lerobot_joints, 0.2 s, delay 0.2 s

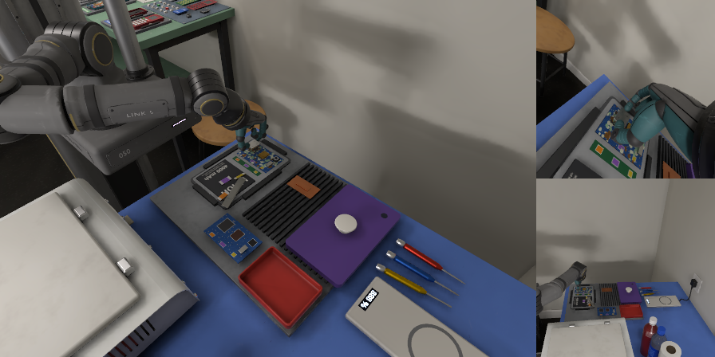R joints 58 85 86 122 -69 50 -31, 388 168 29, 0 0 -100, 5 100 0, 12, tips 15 22 92, 15 55 92, 5 38 53. Torso joints 465. Base. Camera 807 -229 501, -48 51 -71, 75 67 -3
{"j1.pos": 57.7, "j2.pos": 84.5, "j3.pos": 86.0, "j4.pos": 121.5, "j5.pos": -69.0, "j6.pos": 50.4, "j7.pos": -31.1, "grip.pos": 15, "thumb_x.pos": 15.0, "thumb_y.pos": 21.5, "thumb_z.pos": 91.8, "index_x.pos": 14.8, "index_y.pos": 55.0, "index_z.pos": 91.9, "middle_x.pos": 5.5, "middle_y.pos": 37.6, "middle_z.pos": 52.9, "t1.pos": 464.7, "forward.pos": 0.0, "left.pos": 0.0, "turn_left.pos": 0.0}

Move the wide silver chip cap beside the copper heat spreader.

{"j1.pos": 55.8, "j2.pos": 86.5, "j3.pos": 87.6, "j4.pos": 111.7, "j5.pos": -64.3, "j6.pos": 56.3, "j7.pos": -40.6, "grip.pos": 0, "thumb_x.pos": 16.0, "thumb_y.pos": 33.5, "thumb_z.pos": 85.4, "index_x.pos": 16.3, "index_y.pos": 43.0, "index_z.pos": 86.5, "middle_x.pos": 5.4, "middle_y.pos": 37.6, "middle_z.pos": 52.8, "t1.pos": 464.7, "forward.pos": 0.0, "left.pos": 0.0, "turn_left.pos": 0.0}
